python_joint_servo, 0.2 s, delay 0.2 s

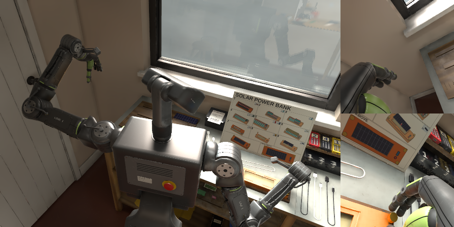R joints -8 19 58 118 34 -91 -15, 280 -547 48, 3 -1 -100, 90 -44 3, 19, tips 15 29 124, 24 64 125, 6 64 125, -10 40 66, -21 39 59. L joints 112 83 -69 102 89 -96 18, 401 446 395, 0 0 -100, -100 0 0, 96, tips 15 12 123, 21 -106 124, 4 -106 125, -13 -107 122, -28 -104 102. Torso joints 389. Base. Camera -556 -154 1006, 77 17 -62, 24 -97 3
right.servo_j([-0.141, 0.330, 1.019, 2.064, 0.587, -1.596, -0.256])
right.gripper.move(0.019)
right.move_thumb(0.015, 0.029, 0.124)
right.move_index(0.024, 0.064, 0.125)
right.move_middle(0.006, 0.064, 0.125)
right.move_ring(-0.010, 0.040, 0.066)
right.move_little(-0.021, 0.039, 0.059)
left.servo_j([1.948, 1.451, -1.198, 1.774, 1.561, -1.682, 0.317])
left.gripper.move(0.096)
left.move_thumb(0.015, 0.012, 0.123)
left.move_index(0.021, -0.106, 0.124)
left.move_middle(0.004, -0.106, 0.125)
left.move_ring(-0.013, -0.107, 0.122)
left.move_little(-0.028, -0.104, 0.102)
torso.move(0.389)
base.move(0.000, 0.000, 0.000)

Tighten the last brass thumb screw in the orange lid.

right.servo_j([-0.140, 0.328, 1.015, 2.062, 0.583, -1.592, -0.256])
right.gripper.move(0.018)
right.move_thumb(0.015, 0.032, 0.124)
right.move_index(0.024, 0.061, 0.125)
right.move_middle(0.006, 0.062, 0.125)
right.move_little(-0.021, 0.039, 0.060)
